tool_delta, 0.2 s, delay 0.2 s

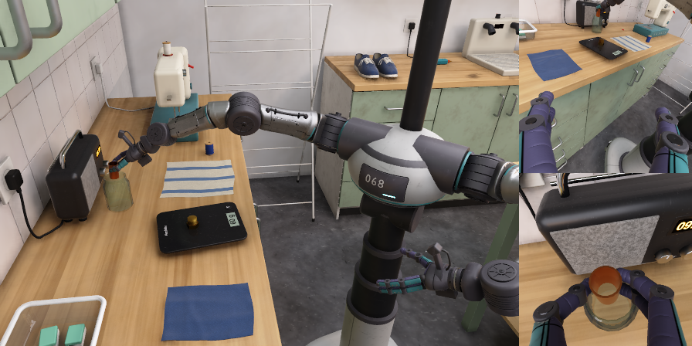R -392 540 944, -83 56 -2, -2 0 100, 17, tips 0 -14 95, 8 13 96, -8 15 96. L 242 508 528, -72 36 60, 61 -10 79, 83, tips 0 50 96, 8 -49 97, -8 -49 97. Camera 671, 0 51 86, 100 0 0

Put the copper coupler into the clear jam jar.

R485500512500500500486t500515493i500488495m500488496 L500500500
